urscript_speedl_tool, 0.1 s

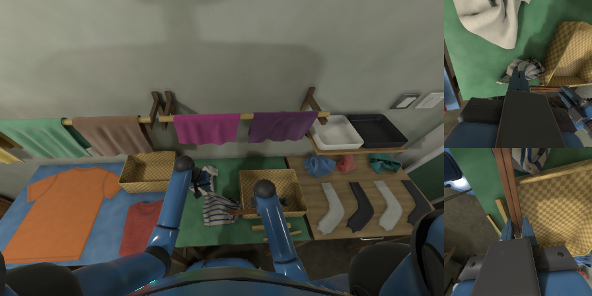R 176 792 263, 11 99 0, -1 0 100, 21. L -70 759 355, 33 94 2, 94 -33 5, 2. Base. Head -3 52. Camera 1684, 0 78 62, 100 0 0

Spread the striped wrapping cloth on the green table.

speedl(in_tool([0.000, 0.000, 0.000, 0.00, 0.00, 0.00]), a=5) # right
rq_move(220) # right
speedl(in_tool([0.007, 0.040, -0.081, 0.00, 0.00, 0.00]), a=5) # left
rq_move(243) # left
set_base([0.000, 0.000, 0.00])
set_head([0.00, 0.00])
